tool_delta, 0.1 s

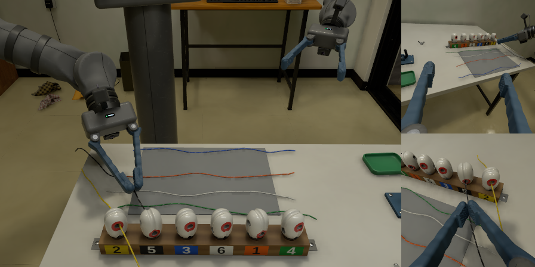R -130 457 482, 38 61 -70, -88 0 -48, 0. L 276 359 795, -46 27 -84, -88 0 48, 124. Camera 520, 0 57 82, 100 0 0

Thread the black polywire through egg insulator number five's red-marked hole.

R507501509500500500502
